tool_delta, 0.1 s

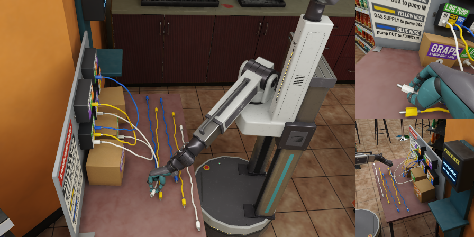R -36 1284 922, -15 90 -41, -94 0 34, 10, tips 15 33 122, 24 59 122, 7 58 123, -8 29 64, -17 31 56. Base. Camera 2095, 4 66 75, 100 -6 0

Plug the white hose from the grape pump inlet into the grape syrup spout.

R498523498491495516490t501518493i498491497m499491495r500500499l500500501 B500500500
